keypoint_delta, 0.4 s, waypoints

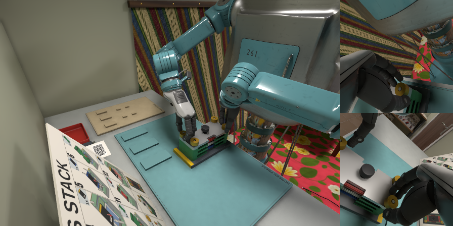R 44 347 454, 0 100 0, 42 0 -91, 29, tips 15 25 124, 24 69 126, 7 69 125. L 189 347 494, 0 100 0, -11 0 -99, 30, tips 15 -24 124, 24 -69 125, 6 -69 125. Base. Camera 443, 0 52 86, 100 0 0

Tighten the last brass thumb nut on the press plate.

R502477522488499498514499504t500500500i500501500m500500500 L498475479513501493487501502t500501500i500499500m500501500
